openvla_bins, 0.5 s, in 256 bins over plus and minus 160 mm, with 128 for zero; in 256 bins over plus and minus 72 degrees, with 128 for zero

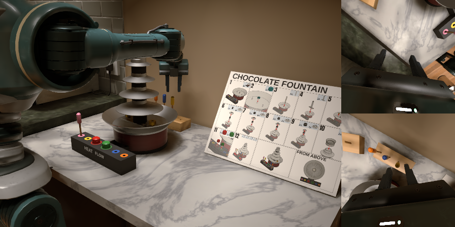R 11 -102 1288, -1 81 58, 100 -1 2, 34. L -379 -150 1278, 8 95 30, -17 31 -94, 64. Base. Camera 487, 1 -95 -32

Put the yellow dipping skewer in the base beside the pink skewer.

124 157 144 128 128 128 55 128 128 128 128 128 128 148 128 128 128
